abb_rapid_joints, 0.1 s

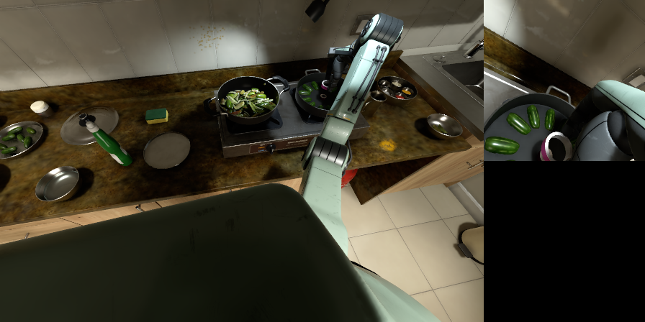R joints -49 60 71 13 -95 -17, 535 618 1067, 1 1 -100, 32 95 2, 24, tips 19 26 149, 20 85 150, 8 53 80, -13 50 71. Torso joints 560. Base. Head 76 58. Camera 46 67 1526, 13 51 -85, 97 -24 0
MoveAbsJ [-48.7,59.6,71.0,13.4,-94.6,-17.1], vmax, fine, tool0;
g_MoveTo 23.8;
Set_thumb [19.2,26.4,149.0];
Set_index [19.5,85.4,149.7];
Set_middle [8.3,53.2,80.0];
Set_ring [-13.4,49.6,71.5];
Set_torso [560.2];
Set_base [0.0,0.0,0.0];
Set_head [76.1,58.0];

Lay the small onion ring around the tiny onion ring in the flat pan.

MoveAbsJ [-48.6,60.9,64.7,13.1,-90.7,-18.5], vmax, fine, tool0;
g_MoveTo 9.1;
Set_thumb [19.2,31.5,148.3];
Set_index [20.5,80.7,149.1];
Set_middle [8.3,52.7,80.4];
Set_ring [-13.4,49.6,71.4];
Set_base [0.1,0.0,0.0];
